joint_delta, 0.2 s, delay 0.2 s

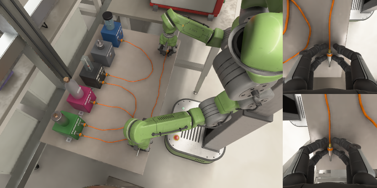R joints 0 -23 18 113 127 138 127, 336 -201 15, 0 -1 -100, 100 1 0, 11, tips 18 -13 147, 18 14 147, -18 15 147, -18 -14 147. L joints 32 -31 44 90 133 129 100, 325 353 15, 0 1 -100, -100 3 0, 13, tips 18 15 147, 18 -14 147, -18 -15 147, -18 14 147. Torso joints 786. Base. Camera 216 507 962, 18 -39 -90, -95 -30 -6

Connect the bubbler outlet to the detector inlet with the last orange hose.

R498498502500495504498489t500514493i500481491m500479490r500520490 L500499496502503493506487t500485493i500518491m500521490r500480490 T499 B500500500
